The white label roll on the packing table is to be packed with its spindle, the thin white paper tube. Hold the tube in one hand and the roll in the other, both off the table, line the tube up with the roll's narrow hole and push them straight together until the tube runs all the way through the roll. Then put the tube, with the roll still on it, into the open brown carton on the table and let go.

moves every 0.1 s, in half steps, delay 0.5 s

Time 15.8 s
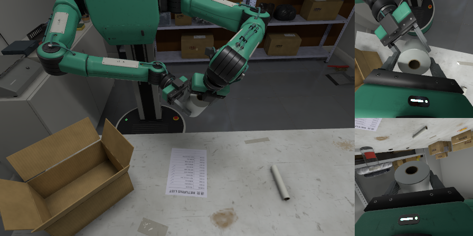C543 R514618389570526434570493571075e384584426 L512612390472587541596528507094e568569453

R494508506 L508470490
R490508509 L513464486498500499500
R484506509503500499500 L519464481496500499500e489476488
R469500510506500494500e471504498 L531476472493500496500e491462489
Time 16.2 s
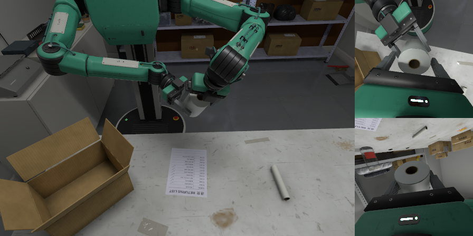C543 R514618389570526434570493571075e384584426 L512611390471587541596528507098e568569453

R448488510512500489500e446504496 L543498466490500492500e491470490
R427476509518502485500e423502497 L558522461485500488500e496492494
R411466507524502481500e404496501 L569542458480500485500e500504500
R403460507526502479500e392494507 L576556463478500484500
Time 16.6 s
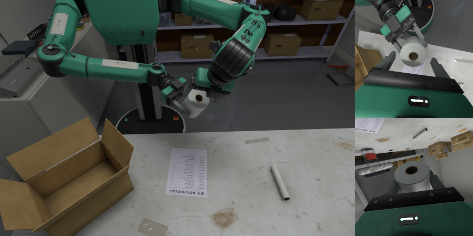C543 R513621390570526434570492571075e384586427 L515605387471587540596528507098e567567451

R400458508528500480500e387492514 L577566474477500486500
R399458510529500478500e389492521 L575572484479498488500
R400458508527502478500e391490528 L573576489478498490500
R400464501527502478500e395488534 L573578491478500490500
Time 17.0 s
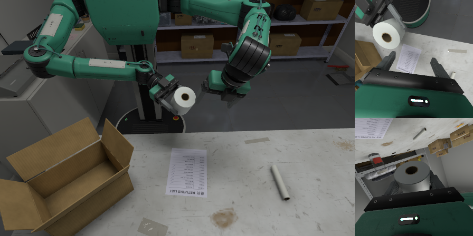C543 R500618392572527436569478568075e372587426 L526607378477592532597523505098e566561450

R403470494529502478500e398486539 L572578493480500491500
R406476484531500479500e407484542 L573574489480498491460
R409480477529500476500e415482543 L579568487477498492460e512536521
R411484476529502476500e424478543 L582564484477498492464e509536518
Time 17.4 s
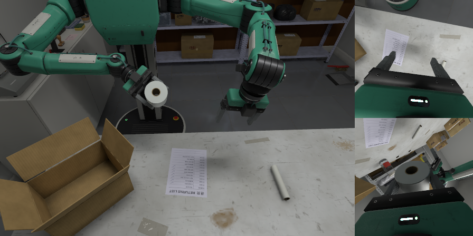C543 R478610394576529441565453560075e347585429 L543622372486597517599514502098e569565454

R412486474529502476500e431470542 L587560481478498490500
R410486473529502476500e438458540 L583554480478500490500
R410488473531502479500e445450538 L575548484479500493500
R412486474531502479500e455438533 L560534487483498494500
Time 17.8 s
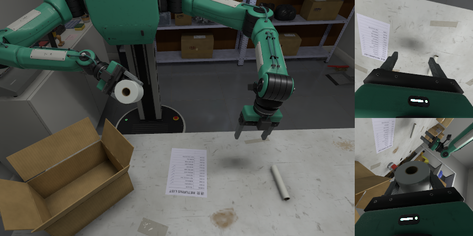C543 R460604392579529446557434548075e325582438 L558637370491600504600509501086e574570460

R412486474529502478500 L539522492489498496500
R416486475528502480500 L520512496493500496500
R423486478525502481500
R440488484520500486500
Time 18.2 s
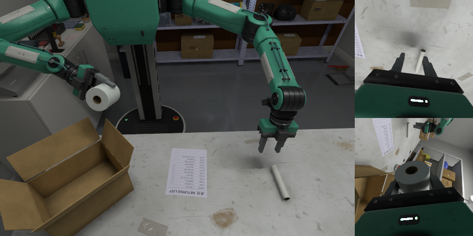C543 R437601385584526452542413527075e308575447 L578653364497599486600503500050e576577464

R462492489514500490500 L497496501
R479496493
R492498499501500498500
hold
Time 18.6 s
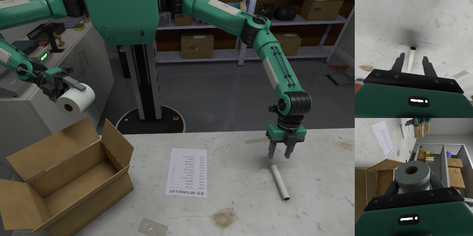C543 R421599380587523456529405508075e299560455 L586658363500598479600500501050e576580465

hold
hold
hold
hold
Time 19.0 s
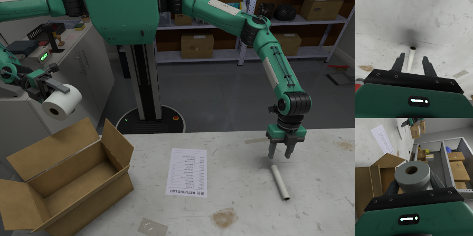C543 R411597377588520458521402497075e298551457 L586658362500598479600500501050e576580465

R501498503
hold
R501498504
R499498504
hold
L497502501
L496510499
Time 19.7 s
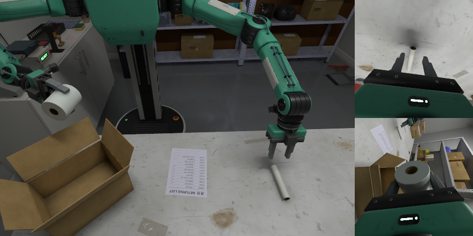C543 R411597377588520458521402497075e298552457 L586658362500598479600500501050e576580465

L496522494
L496536492
L496542492
L496538492500500500500
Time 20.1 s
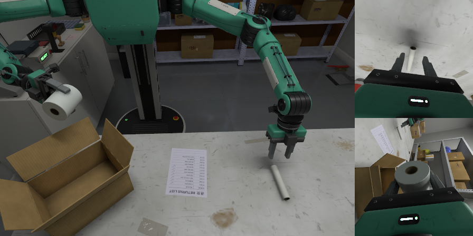C543 R411598377588520458521402497075e298552457 L586658362500598479600500501050e576580465

L498530495
L499524497
L498518499
L500512500
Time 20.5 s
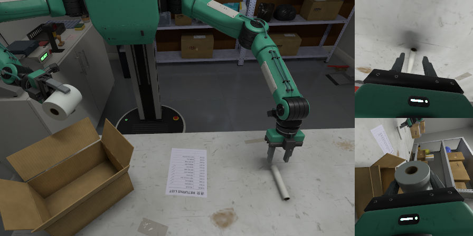C543 R411598377588520458521402497075e298552457 L586663361500598479600500501050e573583462

hold
L497500501
L497498503500500500468
L499496504
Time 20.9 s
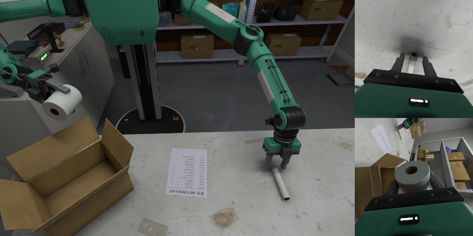C543 R411598377588520458521402497075e298552457 L585670359500598479600500501050e569588458

hold
hold
hold
L497496501500500500496
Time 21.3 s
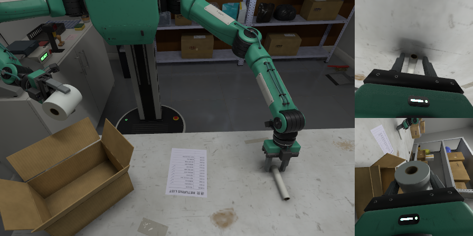C543 R411598377588520458521402497075e298552457 L585673359500598479600500501050e567589457

hold
hold
hold
hold
hold
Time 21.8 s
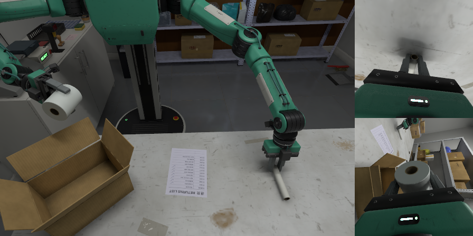C543 R411598377588520458521402497075e298552457 L585673359500598479600500501022e567589457

L499486504
L499474504
L492458506499502502500
L482444509499502504500e522470510
L465438515500500506500
L443442523502502511500
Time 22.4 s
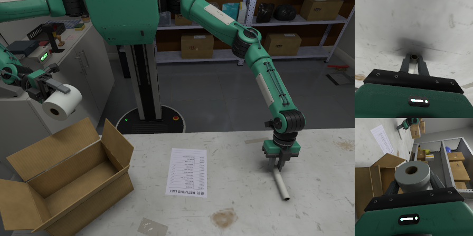C543 R411598377588520458521402497075e298552457 L585673358500598480600500501022e567589457

L422450530502502518500
L405458537501502522500
R497496501 L398462539501504522500
L397462541503504522500e516490520
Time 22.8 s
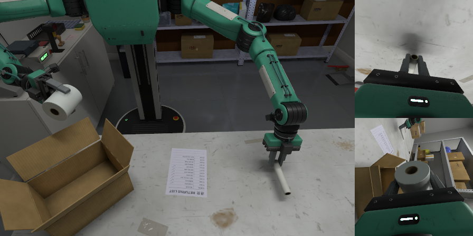C543 R411598377589520458521402497075e298552457 L583663360498598479600502500022e571584460

L395462540503502522500e513490517
L396462538503502522500e509494511
L396460538503504522500
L398460539501504522500
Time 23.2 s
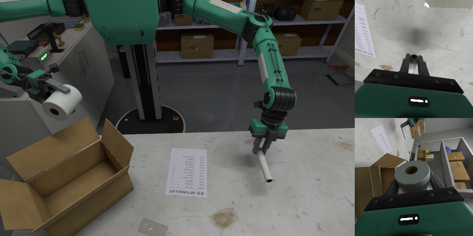C543 R411598377589520458521402497075e298552457 L565653366486597480599514499022e579579468

L397460541501504522500
L397462541503504522500
R497496501 L398460539502502524500
L398460539500502523500e499500497
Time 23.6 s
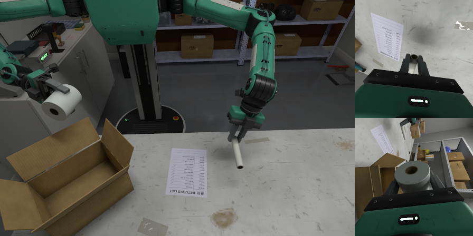C543 R411598377588520458521402497075e298552457 L543645375470594482596530497022e583577474

R499498502500500500500 L398460539501504522500e496498492
L398460539501504522500
L398460539503502522500
L400460539503502522500
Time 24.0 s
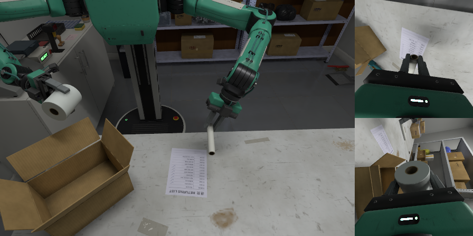C543 R411597377588520458521402497075e298552457 L520637384456588484590544495022e584577477

L400460539501504522500
L400460539501504522500e486506478
L402460540501502522500
L402458540501502522500
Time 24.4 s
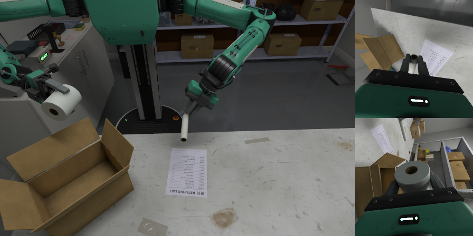C543 R411598376588520458521402497075e298552457 L498629392442580486581558494022e584577476

L400458539501504522500
L402460540501504522500
L402460540501502522500
L402458540501502522500e464510458
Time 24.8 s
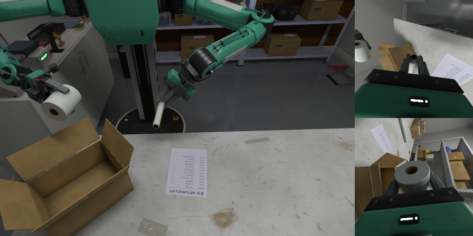C543 R411598376588520458521402497075e298552457 L476620400429570489571570494022e582579473

L402458540501502522500
L403460541502502520500
L405460537502504520500
L409462532502504520500
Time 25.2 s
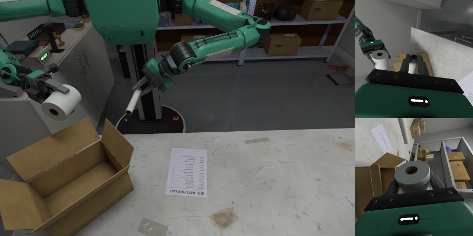C543 R411598376588520458521402497075e298552457 L454612409419558491558581493022e577582467

L419470521500502517500
L433478509500500513500e452508462
R501496503 L455488501501500509500
L475494498
